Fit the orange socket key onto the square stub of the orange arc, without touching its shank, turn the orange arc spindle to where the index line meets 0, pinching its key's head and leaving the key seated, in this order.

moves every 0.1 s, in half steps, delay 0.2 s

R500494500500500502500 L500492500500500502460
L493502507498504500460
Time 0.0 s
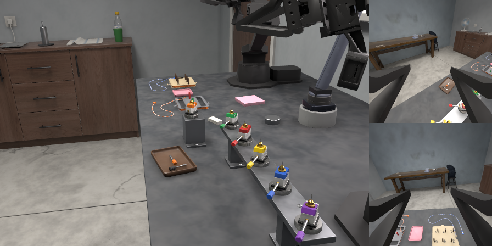C521 R517509592404513475476507597066 L522513381415530543548514587066

L482514517493510495460
L470534533488520490467
L460552544483528482500
L453562553481534481500
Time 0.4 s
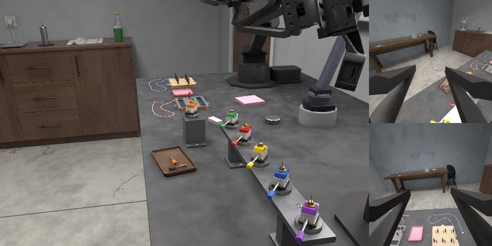C521 R517509592404513475476507597066 L521514382416531545551514585044

L450570560481536479500
L449574564481538479500
L449578566480538477500
L447582568480538477500
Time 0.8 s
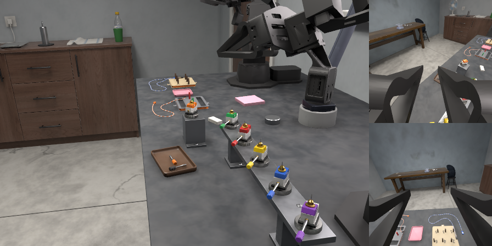C521 R517509592404513475476507597066 L515525390430546555567516573024

L447588568480538477500
L446596571481538479500
L446604571481538479500
L446610573481536479500
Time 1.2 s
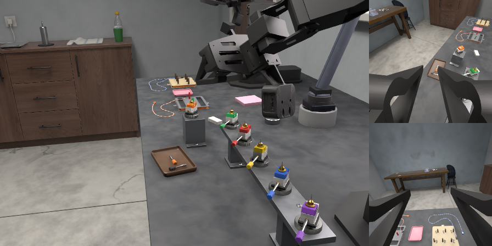C521 R517509592404513475476507597066 L507539400449560561582513556024

L446614571483532480500
L449618568486528484500
L453622565488524488500
L460614560491518491500
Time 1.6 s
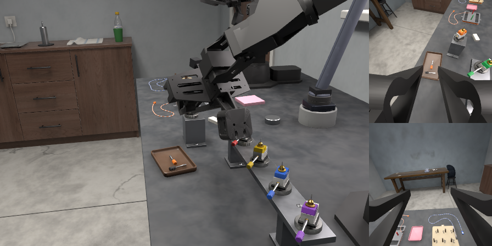C521 R517509592404513475476507597066 L500557410469572562592507538024

L467600551495512495500
L476578540
L482556529500504500500
L487534520
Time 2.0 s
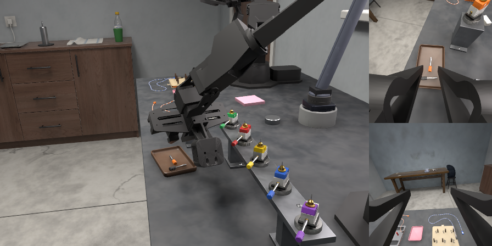C521 R517509592404513475476507597066 L495575419480577561596503528024

hold
hold
hold
hold
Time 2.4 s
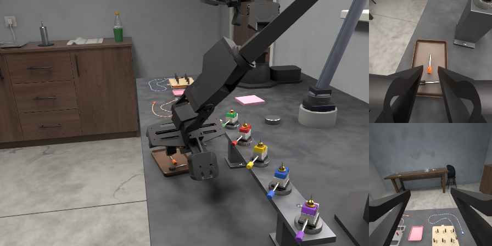C521 R517509592404513475476507597066 L494582421481577561596502527024

L489500506502500502492
L487506508504502499500
L485512510
L486512512
L487510510
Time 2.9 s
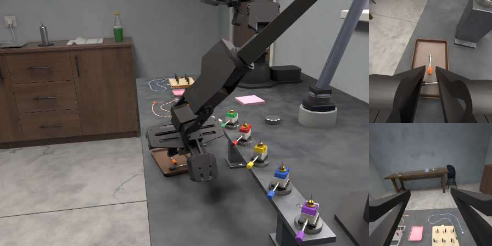C521 R517509592404513475476507597066 L494583421481577561596502527017

L489504510
L489500508
hold
hold
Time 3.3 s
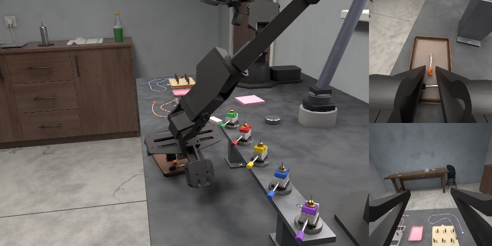C521 R517509592404513475476507597066 L493586422483577562596500526016

hold
hold
L493490505501500504484
hold
hold
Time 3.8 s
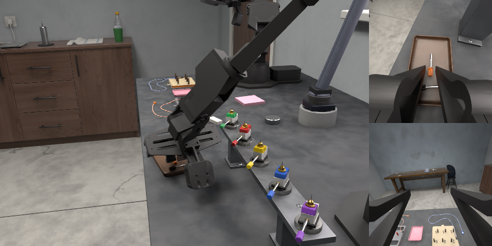C521 R517509592404513475476507597066 L493587422483577562596500527016

hold
L492490503
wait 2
L490462503501500508500
L486432504501502510500
L487388506501510510500
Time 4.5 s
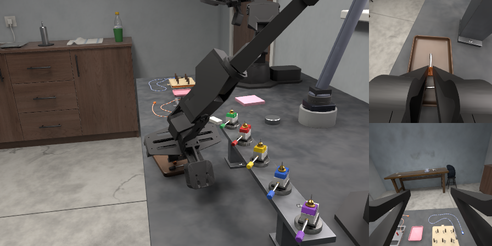C521 R517509592404513475476507597066 L493587423483577562596500527006

L487352510499520510500
L492360515497532508500
L496390517497540505500
L497416523497546505500
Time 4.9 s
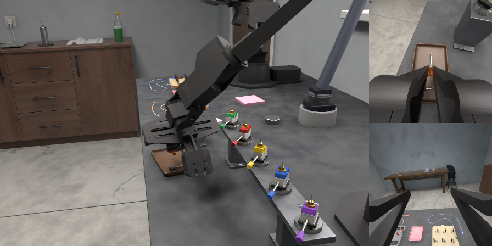C521 R517509592404513475476507597066 L493579423486577562597499523006

L498430527499548504500
L498448529498550502500
L498466531498552500500
L498476531500552500500
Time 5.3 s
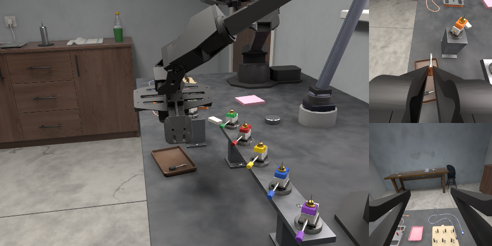C521 R517509592404513475476507597066 L493566426499579562600500501006

L500486530500552500500
L501494532500552500500
L503500532500552500500
L504504530500546500500
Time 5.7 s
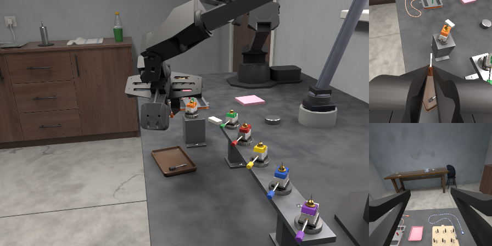C521 R517509592404513475476507597066 L493562430517579559596499473006

L506506525500538500500
L505506520500530502500
L504504516502522502500
hold
